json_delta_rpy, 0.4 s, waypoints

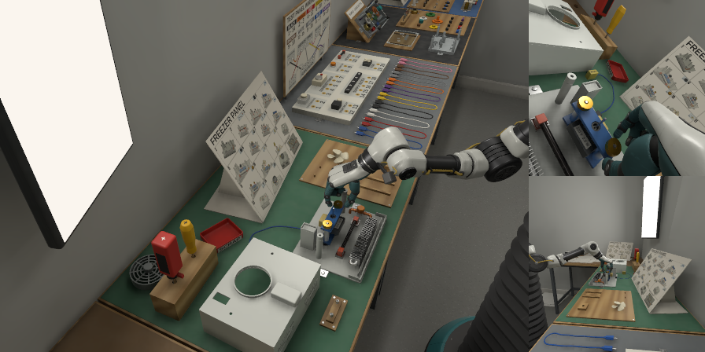R 544 -362 81, 7 -2 -100, 94 -33 8, 19, tips 15 23 125, 15 70 125, 6 44 75, -10 40 66, -22 39 59. Base. Camera 994 415 927, -22 -73 -64, -95 32 -3

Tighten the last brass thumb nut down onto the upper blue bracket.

{"arm": {"position": {"x": 1.1, "y": 0.5, "z": 1.0}, "rotation": {"roll": -0.3, "pitch": 0.1, "yaw": 0.0}, "thumb": {"thumb_x": -0.3, "thumb_y": -0.7, "thumb_z": -0.9}, "index": {"index_x": 0.0, "index_y": 0.8, "index_z": 0.0}, "middle": {"middle_x": -0.4, "middle_y": 0.1, "middle_z": -0.3}, "ring": {"ring_x": -0.1, "ring_y": 0.3, "ring_z": -0.4}, "little": {"little_x": 0.4, "little_y": 0.1, "little_z": -0.1}}}
